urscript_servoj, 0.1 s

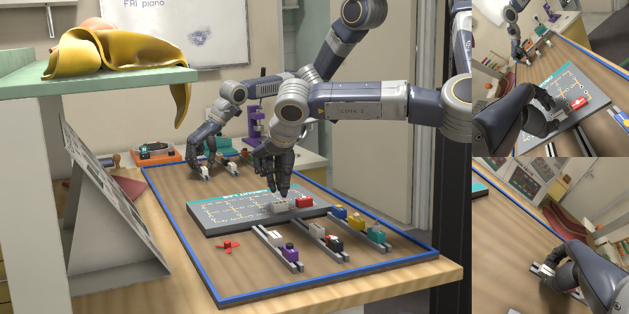R joints 69 46 -84 80 38 -51 14, 549 -335 46, 0 0 -100, 100 -1 0, 15, tips 15 31 125, 24 61 126, 6 61 126, -10 40 66, -22 39 59. L joints 39 52 -79 78 82 -70 -62, 478 75 84, 2 0 -100, 1 100 0, 24, tips 16 -27 124, 23 -65 125, 7 -66 125, -10 -42 57, -22 -41 52. Torso joints 639. Base. Camera 881 1039 424, -29 -92 -24, -95 32 -6
servoj([1.1963, 0.8098, -1.4737, 1.4024, 0.6572, -0.8924, 0.2466]) # right
rq_move(215) # right
set_thumb([0.015, 0.031, 0.125]) # right
set_index([0.024, 0.061, 0.126]) # right
set_middle([0.006, 0.061, 0.126]) # right
set_ring([-0.010, 0.040, 0.066]) # right
set_little([-0.022, 0.039, 0.059]) # right
servoj([0.6811, 0.9117, -1.3850, 1.3573, 1.4341, -1.2185, -1.0761]) # left
rq_move(192) # left
set_thumb([0.016, -0.027, 0.124]) # left
set_index([0.023, -0.065, 0.125]) # left
set_middle([0.007, -0.066, 0.125]) # left
set_ring([-0.010, -0.042, 0.057]) # left
set_little([-0.022, -0.041, 0.052]) # left
set_torso([0.639])
set_base([0.000, 0.000, 0.0000])

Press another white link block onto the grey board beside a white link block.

servoj([1.1956, 0.8086, -1.4742, 1.4015, 0.6556, -0.8930, 0.2481]) # right
rq_move(254) # right
set_thumb([0.016, 0.047, 0.119]) # right
set_index([0.022, 0.055, 0.123]) # right
set_middle([0.006, 0.055, 0.122]) # right
set_ring([-0.010, 0.040, 0.063]) # right
set_little([-0.021, 0.039, 0.057]) # right
servoj([0.8057, 0.8812, -1.4308, 1.4774, 1.3326, -1.1545, -0.8721]) # left
rq_move(188) # left
set_thumb([0.016, -0.027, 0.125]) # left
set_index([0.023, -0.066, 0.125]) # left
set_middle([0.007, -0.068, 0.125]) # left
set_ring([-0.010, -0.040, 0.064]) # left
set_little([-0.021, -0.039, 0.057]) # left
set_base([0.000, 0.000, -0.0001])
